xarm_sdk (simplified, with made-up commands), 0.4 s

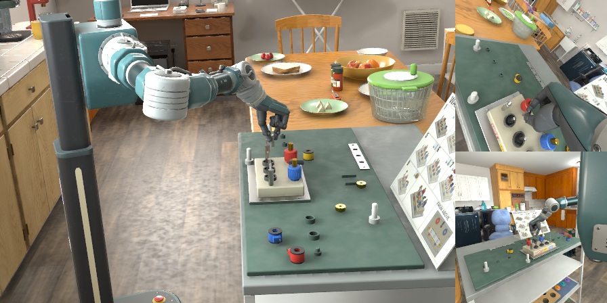R 425 -266 938, 3 1 -100, 98 19 3, 0, tips 15 37 124, 16 55 125, 7 45 62, -10 42 56, -22 42 51. Base. Camera -216 -1800 1548, 29 88 -36, 94 -33 -5
arm.set_servo_cartesian([425.0, -266.2, 937.9, 178.4, -0.2, 100.9])
arm.set_gripper_position(0)
arm.move_thumb(15.2, 37.5, 124.1)
arm.move_index(16.1, 55.4, 125.1)
arm.move_middle(6.8, 45.4, 62.4)
arm.move_ring(-10.0, 42.2, 56.0)
arm.move_little(-21.7, 41.5, 51.1)
base.move(0.0, 0.0, 0.0)

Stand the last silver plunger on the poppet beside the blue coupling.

arm.set_servo_cartesian([381.9, -345.8, 925.1, 178.3, -0.3, 100.3])
arm.move_thumb(16.2, 45.4, 121.8)
arm.move_index(17.1, 47.7, 122.5)
arm.move_middle(6.8, 44.5, 62.7)
arm.move_ring(-10.6, 41.8, 56.5)
arm.move_little(-21.3, 41.5, 51.1)
